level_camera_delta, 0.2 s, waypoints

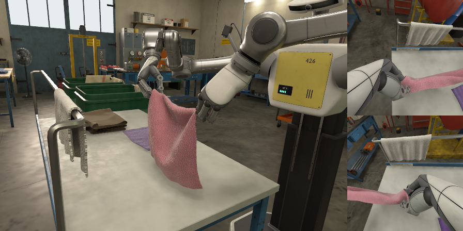R -39 144 793, 60 73 -33, -79 48 -38, 0, tips 19 50 132, 25 60 135, 7 59 134, -11 55 131. L 94 144 587, -5 72 69, 68 -48 56, 0, tips 18 -48 132, 19 -62 135, 7 -62 135, -11 -56 132. Base. Camera 1236, 1 26 96, 100 -4 0

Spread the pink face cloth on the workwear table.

R500521499501500499500t503528484i495480491m499491496 L501521498501500499500t504471483i503523490m499510496 B500500500
